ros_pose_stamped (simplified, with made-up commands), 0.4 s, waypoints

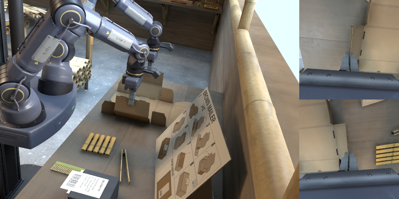R 449 1 122, 0 1 -100, -6 -100 -1, 2. L 470 348 122, 0 0 -100, -6 -100 0, 2. Base. Camera 605 -1067 691, -7 89 -45, 98 15 13
right_pose: {position: {x: 0.4486, y: 0.0010, z: 0.1216}, orientation: {x: -1.000, y: 0.029, z: 0.001, w: 0.003}}
right_gripper: {position: 0.0020}
left_pose: {position: {x: 0.4698, y: 0.3483, z: 0.1225}, orientation: {x: 1.000, y: -0.031, z: 0.001, w: 0.002}}
left_gripper: {position: 0.0020}
base: {forward: 0.0000, left: 0.0000, turn_left: 0.000}

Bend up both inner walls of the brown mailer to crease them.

right_pose: {position: {x: 0.4484, y: 0.0009, z: 0.1210}, orientation: {x: -1.000, y: 0.029, z: 0.001, w: -0.001}}
right_gripper: {position: 0.0360}
left_pose: {position: {x: 0.4697, y: 0.3490, z: 0.1224}, orientation: {x: 1.000, y: -0.032, z: 0.001, w: -0.001}}
left_gripper: {position: 0.0148}
base: {forward: -0.0001, left: 0.0000, turn_left: 0.000}
